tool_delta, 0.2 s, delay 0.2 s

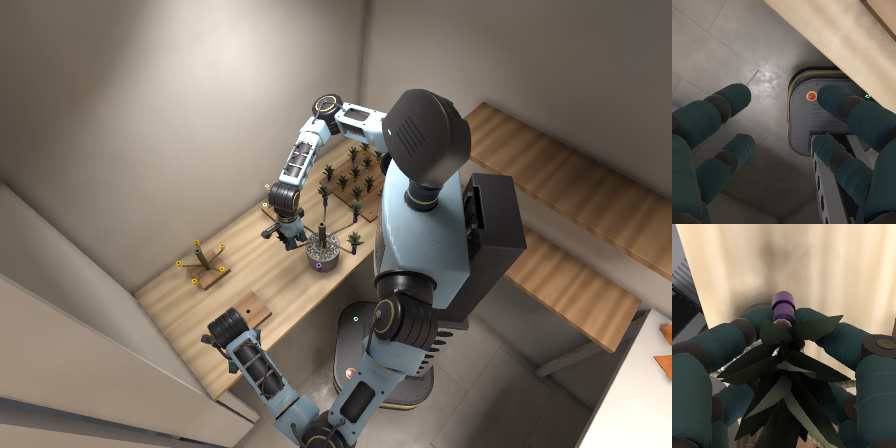R -131 993 604, 0 100 0, -66 0 75, 8, tips 19 -12 131, 19 12 131, -19 6 128, -19 -7 128. L -225 1007 255, 0 100 0, 11 0 99, 39, tips 19 27 131, 19 -28 131, -19 -28 131, -19 28 131. Base. Camera 1201, 1 83 56, 100 -1 0

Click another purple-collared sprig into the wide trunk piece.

R500500503500500500492t500511495i500483492m500491495r500509495 L500500500500500500501t500500500i500500501m500500501r500500500 B500500500
